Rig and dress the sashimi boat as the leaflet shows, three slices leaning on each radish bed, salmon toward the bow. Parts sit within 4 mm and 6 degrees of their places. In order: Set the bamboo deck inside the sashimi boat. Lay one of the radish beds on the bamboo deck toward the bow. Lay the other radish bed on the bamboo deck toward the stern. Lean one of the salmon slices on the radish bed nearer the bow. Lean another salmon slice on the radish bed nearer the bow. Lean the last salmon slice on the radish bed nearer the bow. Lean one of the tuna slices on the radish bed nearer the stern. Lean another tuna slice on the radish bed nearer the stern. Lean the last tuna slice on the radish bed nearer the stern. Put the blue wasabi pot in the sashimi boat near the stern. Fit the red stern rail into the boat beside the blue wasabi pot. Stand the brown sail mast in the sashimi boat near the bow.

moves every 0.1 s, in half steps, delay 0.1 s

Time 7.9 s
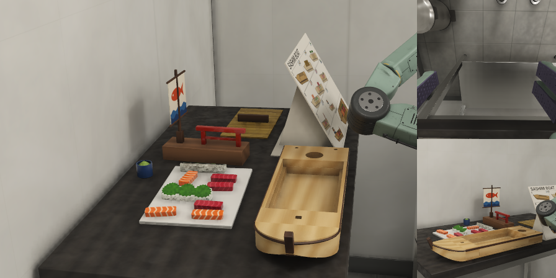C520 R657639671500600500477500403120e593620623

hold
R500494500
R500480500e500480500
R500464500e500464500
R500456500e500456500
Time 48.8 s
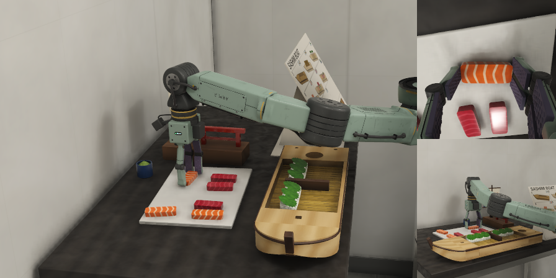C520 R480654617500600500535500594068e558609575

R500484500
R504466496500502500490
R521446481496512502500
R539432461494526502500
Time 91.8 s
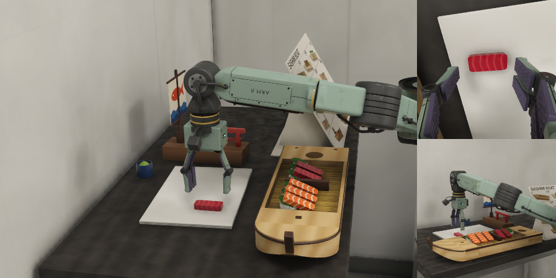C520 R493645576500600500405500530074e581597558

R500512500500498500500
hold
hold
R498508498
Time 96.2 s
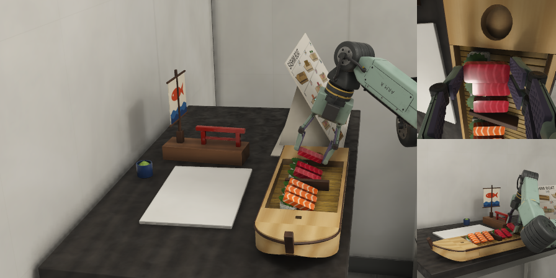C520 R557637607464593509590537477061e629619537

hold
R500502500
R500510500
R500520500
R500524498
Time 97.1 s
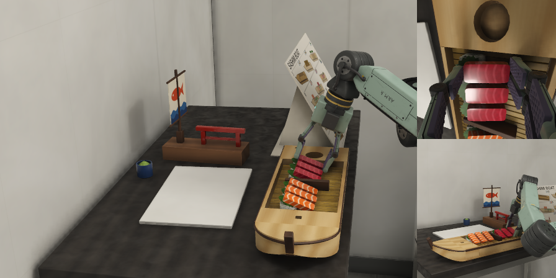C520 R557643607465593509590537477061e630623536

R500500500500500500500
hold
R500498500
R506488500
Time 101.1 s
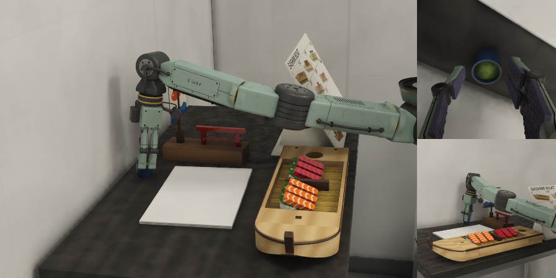C520 R451649634483598495527500404058e544610606

hold
R500500500
hold
hold
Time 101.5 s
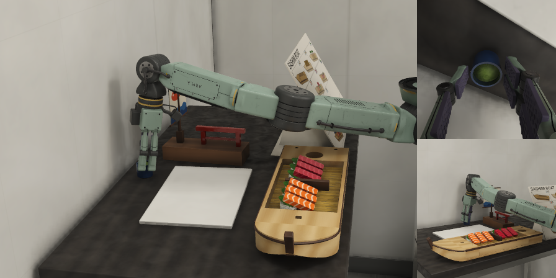C520 R451650634483598495527500404046e544610605

hold
R500498500
R502484500500500500497
R506466500502498500497
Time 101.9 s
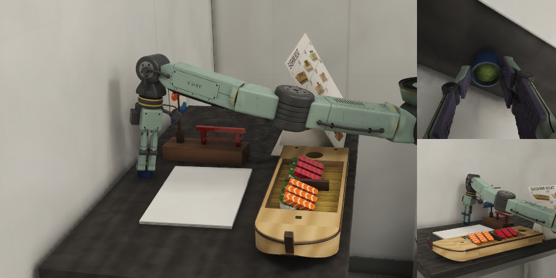C520 R451650633483598495527500404041e544610605

R530446492506490498500
R559436482512482493500
R588446472517474491500
R614462466521468488500
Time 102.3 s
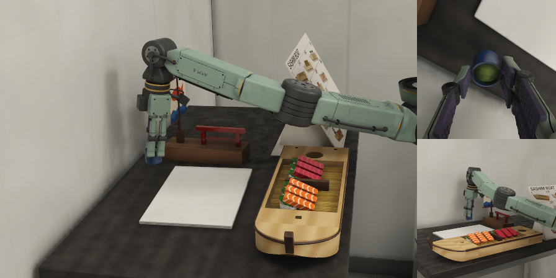C520 R460638631486599500536505407041e546605600

R628476467521464488500
R631482475519464491500
R631484485514464493500
R632484491508464495500
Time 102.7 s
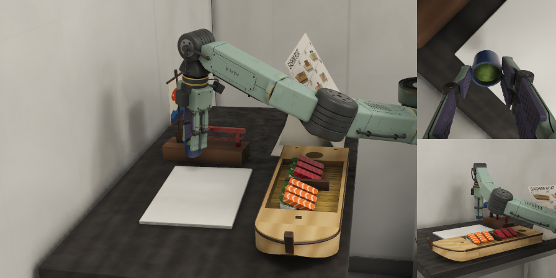C520 R487633625490599511560515421041e561605573

R632484495504466496500
R632486499502466496500
R636488500498466496500
R636488500494466496500
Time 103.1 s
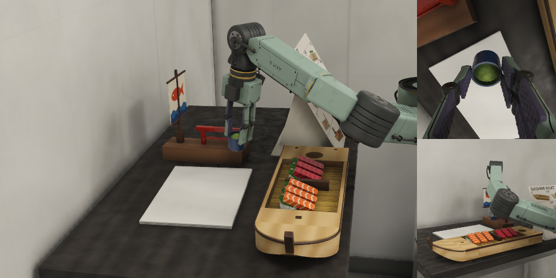C520 R516630624488599510578516440041e578603557

R632488499488466495500
R632490497481464493500
R620496496479466491500e538468497
R606504497479470491500e516484501
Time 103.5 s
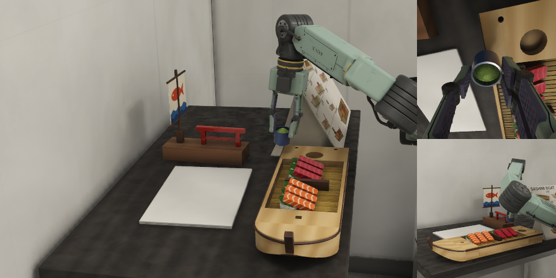C520 R544628623489599496592509461041e594594552

R580520496483478491500e504496500
R558530496487484493500e500502498
R532530498494490494500
R512522499
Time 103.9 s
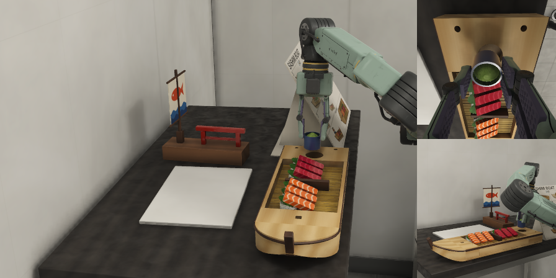C520 R560632623494598483597501475041e597593551

R502514500
R500504500
hold
hold
hold
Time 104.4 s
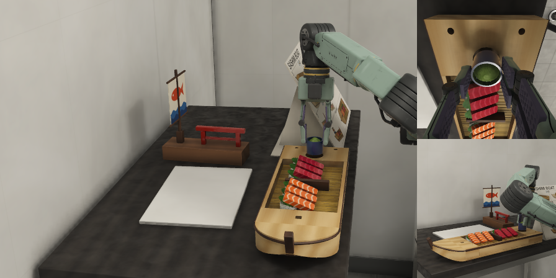C520 R560635622496598483597500476041e596594551

R500502502
R500506502
R500508500
R500510500
R500510500
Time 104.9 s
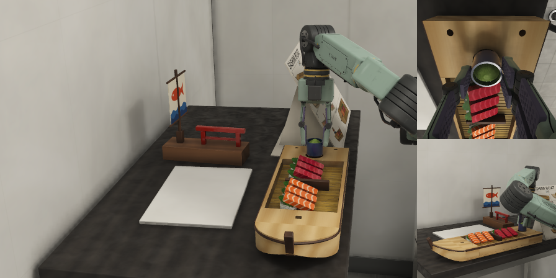C520 R560636623496598483597500476041e596594551

R498510500
R498512500
R500510500
R502510500
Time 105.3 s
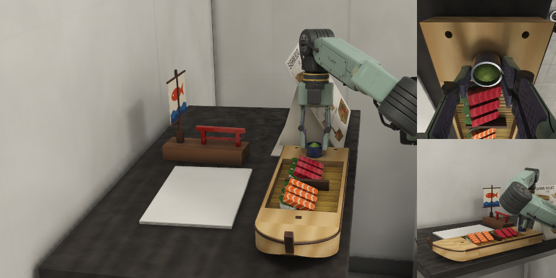C520 R560639623496598483597500476041e596595550

R500510500
R500510500
R500508500
R500506500
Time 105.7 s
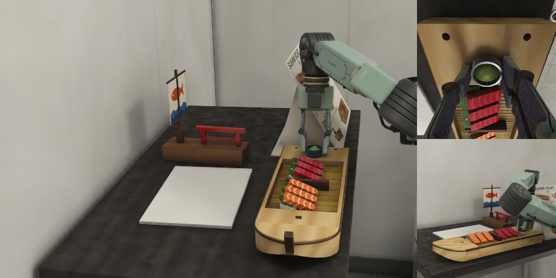C520 R560641623496598483597500476041e596596550

hold
hold
R500500500500500500511
hold
hold
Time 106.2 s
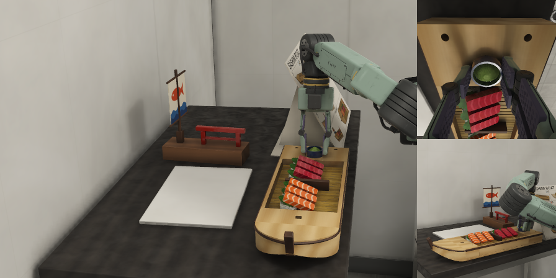C520 R560641623496598483597500476041e596596550

hold
R500498500
R500486502
R500470506
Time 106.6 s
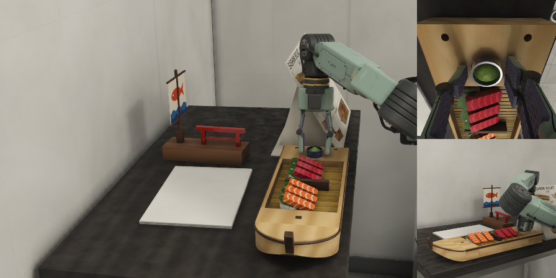C520 R560641623496598483597500476052e596596550

R499456508502498500500
R493446509504494500500
R471444512514482501500
R443446520526468504500
